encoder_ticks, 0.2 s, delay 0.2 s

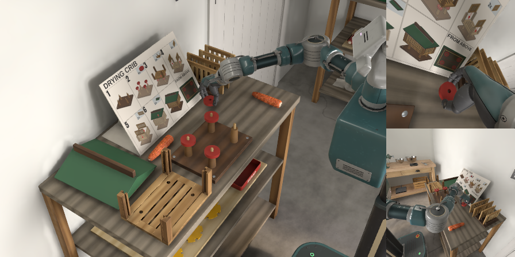R joints 81 33 -89 84 47 -73 76, 675 -121 866, 0 0 -100, 95 -32 0, 45, tips 15 17 124, 24 77 125, 6 77 125, -10 40 61, -21 40 55. Torso joints 644. Base. Camera -125 1113 2063, 43 -60 -68, -82 -57 -2
2964,2427,1032,3002,2579,1214,2918,45,15,17,124,24,77,125,6,77,125,-10,40,61,-21,40,55,644,0,0,2048

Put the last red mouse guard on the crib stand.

3012,2481,1042,3254,2609,1114,2958,31,15,29,122,23,70,124,6,71,123,-10,41,57,-21,40,53,643,0,0,2048
